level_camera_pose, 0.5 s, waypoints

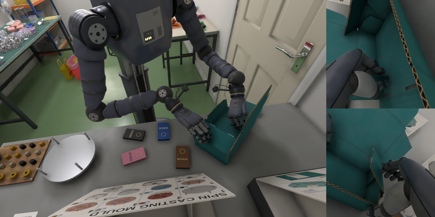R 105 554 378, 32 89 -33, 61 -45 -65, 77, tips 15 1 124, 20 95 125, 4 91 125, -13 92 122, -28 92 108. L 299 615 452, 33 88 -34, 50 14 86, 0, tips 17 -40 124, 22 -52 125, 2 -48 124, -12 -46 121, -27 -50 108. Base. Camera 634, -6 71 70, 100 9 0
R526639344532589467561455435077t500500500i500500500m500500500r500500500l500500500 L575654363533588466550514586000t500500500i500500500m500500500r500500500l500500500 B500500500

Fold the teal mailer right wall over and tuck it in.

R529639343534588467562453438068t500496500i501487500m500487500r500487500l500489501 L575658363533589468550512586000t504465481i498519491m503509495r501502499
